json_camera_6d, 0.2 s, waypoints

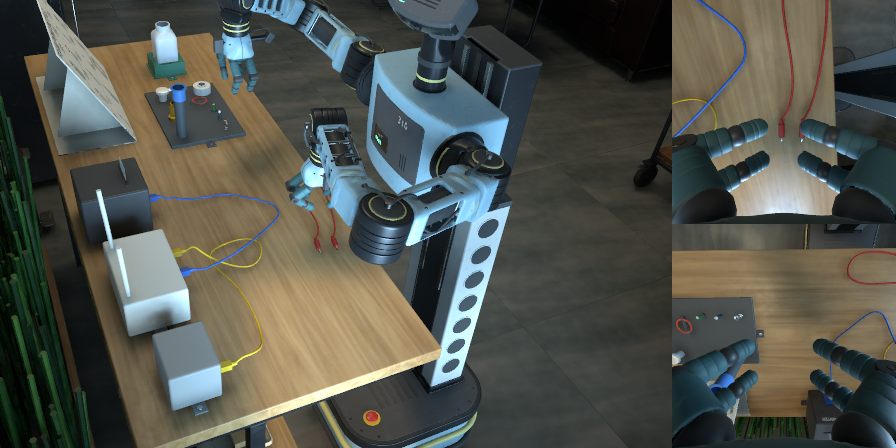R -234 -329 1661, -7 76 64, 43 60 -67, 54, tips 19 -35 118, 19 35 118, -19 35 118, -19 -36 118. L -39 -41 1507, -11 68 73, 96 -12 25, 27, tips 19 22 109, 19 -22 109, -19 -22 109, -19 21 109. Base. Camera 1863, 7 -77 -64
{"right": {"position": [-0.234, -0.329, 1.661], "rotation": [0.901, -0.225, 0.370, 0.427, 0.604, -0.673], "gripper": 0.054, "thumb": [0.019, -0.035, 0.118], "index": [0.019, 0.035, 0.118], "middle": [-0.019, 0.035, 0.118], "ring": [-0.019, -0.036, 0.118]}, "left": {"position": [-0.039, -0.041, 1.507], "rotation": [-0.262, -0.727, 0.635, 0.959, -0.123, 0.254], "gripper": 0.027, "thumb": [0.019, 0.022, 0.109], "index": [0.019, -0.022, 0.109], "middle": [-0.019, -0.022, 0.109], "ring": [-0.019, 0.021, 0.109]}, "base": [0.000, 0.000, 0.000]}

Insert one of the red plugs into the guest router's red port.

{"right": {"position": [-0.236, -0.331, 1.666], "rotation": [0.901, -0.225, 0.371, 0.428, 0.600, -0.676], "gripper": 0.054, "thumb": [0.019, -0.035, 0.118], "index": [0.019, 0.035, 0.118], "middle": [-0.019, 0.035, 0.118], "ring": [-0.019, -0.035, 0.118]}, "left": {"position": [-0.041, -0.044, 1.510], "rotation": [-0.262, -0.724, 0.638, 0.959, -0.123, 0.254], "gripper": 0.027, "thumb": [0.019, 0.022, 0.109], "index": [0.019, -0.022, 0.109], "middle": [-0.019, -0.022, 0.109], "ring": [-0.019, 0.021, 0.109]}, "base": [0.000, -0.001, 0.000]}
